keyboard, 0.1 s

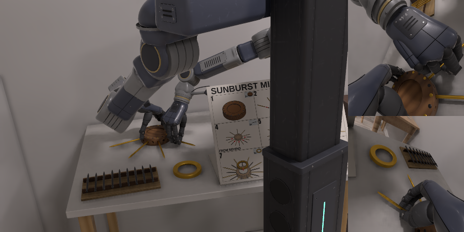R -42 656 1275, 0 100 -1, -61 -1 -80, 1, tips 14 39 124, 23 56 125, 6 55 126, -10 43 56, -22 42 51. L -128 648 1345, 0 100 0, -75 0 -66, 96, tips 15 19 120, 21 -111 122, 4 -109 124, -12 -103 121, -28 -102 104. Base. Camera 1479, -4 40 91, 100 9 0

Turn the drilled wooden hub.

R> a1 r1 w1 x1
